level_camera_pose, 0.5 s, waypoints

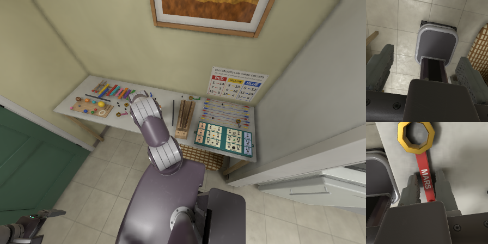R -259 903 493, 0 100 0, 19 0 98, 26. L -506 610 -100, 0 100 0, 26 0 97, 94. Base. Head -75 58. Camera 923, 0 85 53, 100 0 0
R435726373500600500519500598026 L374653225500600500526500597094 B500500500 E500500

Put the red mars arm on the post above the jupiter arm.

R435728373500600500520500598026
